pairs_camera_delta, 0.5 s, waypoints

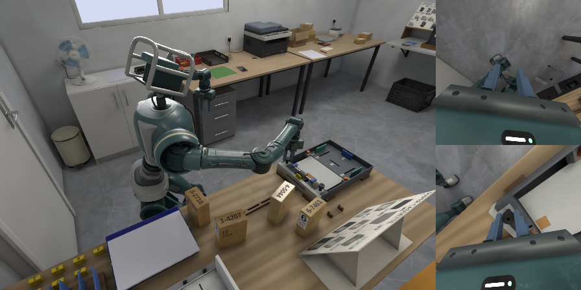R 356 69 1226, 2 80 60, 99 -8 7, 24. L -71 -220 1453, 2 79 61, 92 23 -32, 35. Base. Camera 1673, -2 -79 -61

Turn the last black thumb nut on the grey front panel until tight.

R: position x=+0 y=-1 z=+0 rotation rx=+0.0 ry=+0.3 rz=+0.2 grip=+10 | L: position x=+0 y=+0 z=+0 rotation rx=+0.2 ry=-0.1 rz=+0.2 | base forward=+0 left=+0 turn_left=+0.0
